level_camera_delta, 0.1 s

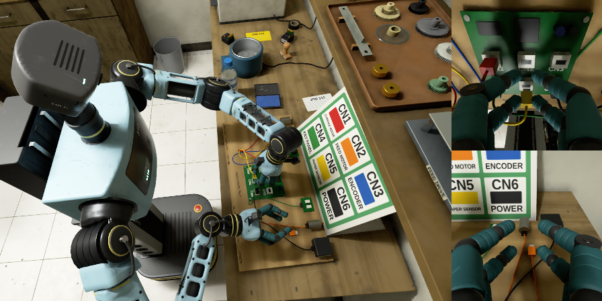R 114 766 197, 94 34 9, 10 0 -100, 26, tips 19 -21 131, 19 21 131, -19 21 131, -19 -21 131. L 68 818 374, -26 97 -3, 10 0 -99, 10, tips 19 13 131, 19 -13 131, -19 -14 131, -19 14 131. Base. Camera 879, -6 86 51, 100 7 0

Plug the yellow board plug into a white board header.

R500500500500500500501i500499500m500500500r500500500 L500506501500500500501t500500500i500500500m500510496r500491496 B500500500
